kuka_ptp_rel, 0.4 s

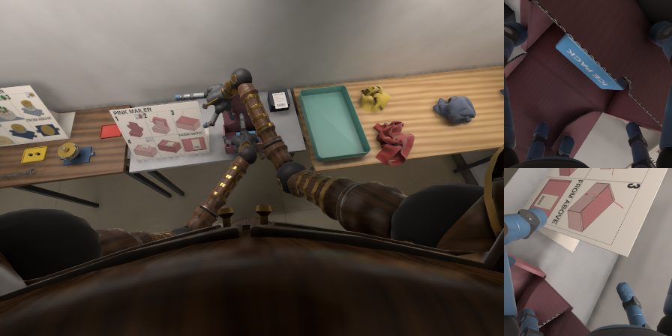R joints -23 26 1 78 32 -80 23, 716 178 253, 14 63 -76, 99 -5 13, 139, tips 0 -80 179, 146 0 158, 0 79 179, -142 -1 161. L joints -43 -1 8 88 -36 -51 53, 657 7 98, 75 5 -67, -66 -4 -75, 191, tips 0 105 179, 105 0 179, 0 -105 179, -105 0 179. Torso joints 604. Base. Camera 92 -3 1043, 37 -2 -93, -6 -100 0

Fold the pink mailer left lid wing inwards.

R: PTP_REL {A1 -2.53, A2 0.02, A3 0.21, A4 2.45, A5 -3.17, A6 -0.17, A7 10.62}
R: GRIP(139.5)
R: SET_ring({ring_x -4.0, ring_y 0.6, ring_z -4.0})
L: GRIP(190.8)
